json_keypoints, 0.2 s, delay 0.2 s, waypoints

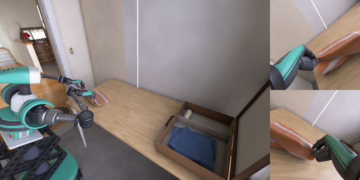R 540 -152 101, 34 -4 -94, 90 -26 34, 0, tips 18 44 122, 22 60 127, 3 58 126, -13 51 122, -27 52 109. L 600 91 102, 31 -15 -94, -91 22 -34, 0, tips 20 -48 121, 16 -62 126, 4 -53 124, -12 -51 122, -28 -53 110. Base. Camera -34 -1103 785, 69 52 -50, 60 -80 -1
{"right": {"points": [498.9, -147.5, 214.0, 530.9, -149.4, 97.9, 549.3, -154.8, 104.8], "thumb": [17.8, 43.6, 122.1], "index": [22.1, 60.4, 126.7], "middle": [3.2, 57.6, 125.9], "ring": [-12.6, 50.8, 122.0], "little": [-27.3, 52.1, 109.4]}, "left": {"points": [562.2, 108.7, 214.6, 590.8, 93.3, 98.7, 609.0, 88.9, 105.5], "thumb": [20.4, -47.7, 121.3], "index": [16.0, -61.9, 126.2], "middle": [4.1, -53.4, 124.4], "ring": [-12.3, -50.5, 121.7], "little": [-27.7, -52.6, 109.5]}, "base": [0.0, 0.0, 0.000]}

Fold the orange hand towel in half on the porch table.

{"right": {"points": [471.9, -139.9, 181.9, 505.0, -142.4, 66.1, 523.0, -147.6, 73.1], "thumb": [19.3, 71.2, 107.0], "index": [19.2, 37.3, 117.3], "middle": [4.3, 47.6, 121.1], "ring": [-12.5, 51.3, 121.8], "little": [-27.1, 53.5, 109.5]}, "left": {"points": [535.7, 115.4, 182.1, 565.4, 99.7, 66.5, 583.6, 95.3, 73.5], "thumb": [19.9, -71.6, 107.6], "index": [19.6, -37.9, 117.0], "middle": [4.4, -46.7, 120.8], "little": [-27.6, -53.1, 109.5]}, "base": [0.8, 0.0, 0.000]}
